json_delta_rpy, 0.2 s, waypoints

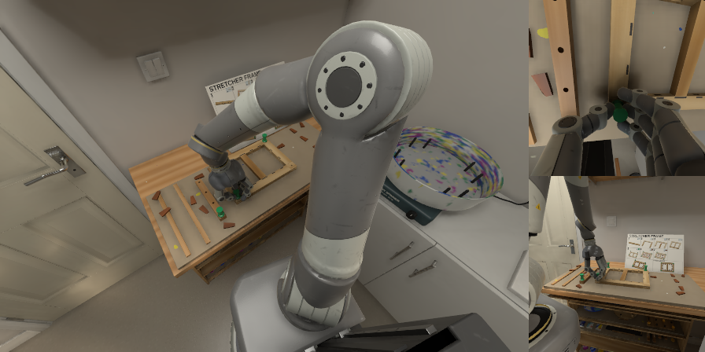R 445 81 61, 4 -16 -99, 28 -95 16, 10, tips 0 -15 175, 30 9 176, 0 19 179, -30 12 177. Camera 11 130 690, 59 -22 -78, -35 -94 0

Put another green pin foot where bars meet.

{"arm": {"position": {"x": 0.5, "y": 0.2, "z": -0.3}, "grip": 0.00, "thumb": {"thumb_x": 0.0, "thumb_y": 0.5, "thumb_z": -0.4}, "index": {"index_x": 0.0, "index_y": 0.4, "index_z": -0.2}, "middle": {"middle_x": 0.0, "middle_y": -1.5, "middle_z": -0.5}, "ring": {"ring_x": 0.0, "ring_y": -0.1, "ring_z": 0.0}}}
